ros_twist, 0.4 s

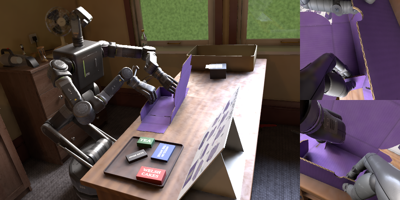R 528 -31 833, 6 26 -96, 100 1 6, 0, tips 16 33 123, 20 45 123, 7 46 123, -12 47 121, -28 49 110. L 634 93 830, 54 41 -74, -58 81 3, 0, tips 14 -40 124, 21 -51 126, 5 -53 124, -12 -54 121, -27 -49 109. Base. Camera 1109 -1167 1446, -42 80 -43, 90 41 -12

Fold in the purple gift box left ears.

right_twist: {linear: {x: -0.068, y: 0.018, z: 0.005}, angular: {x: -0.01, y: -0.04, z: -0.15}}
right_gripper: {position: 0.000}
right_thumb: {thumb_x: 0.000, thumb_y: 0.000, thumb_z: 0.000}
right_index: {index_x: 0.000, index_y: 0.000, index_z: 0.000}
right_middle: {middle_x: 0.001, middle_y: -0.003, middle_z: -0.003}
right_ring: {ring_x: 0.000, ring_y: 0.000, ring_z: 0.000}
right_little: {little_x: 0.000, little_y: 0.000, little_z: 0.000}
left_twist: {linear: {x: -0.050, y: -0.005, z: -0.003}, angular: {x: -0.03, y: -0.04, z: -0.14}}
left_gripper: {position: 0.000}
left_thumb: {thumb_x: 0.000, thumb_y: 0.000, thumb_z: 0.000}
left_index: {index_x: 0.000, index_y: 0.000, index_z: 0.000}
left_middle: {middle_x: 0.000, middle_y: 0.000, middle_z: 0.000}
left_ring: {ring_x: -0.001, ring_y: -0.003, ring_z: 0.002}
left_little: {little_x: 0.000, little_y: 0.000, little_z: 0.000}
cmd_vel: {linear: {x: 0.000, y: 0.000}, angular: {z: 0.000}}
